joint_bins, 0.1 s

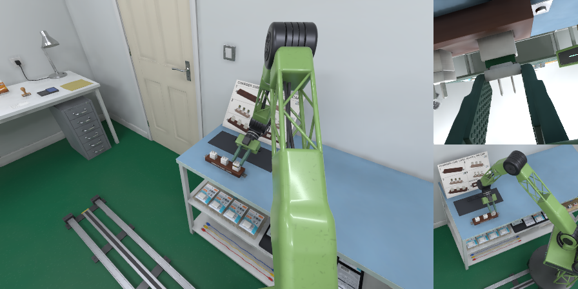R joints 13 50 106 29 80 13, 680 -21 862, -60 62 -50, -71 -70 -1, 32. Torso joints 593. Head -9 39. Camera 25 181 1525, 77 -12 -63, -16 -99 0

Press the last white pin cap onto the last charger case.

128 129 128 128 127 128 50 128 128 128
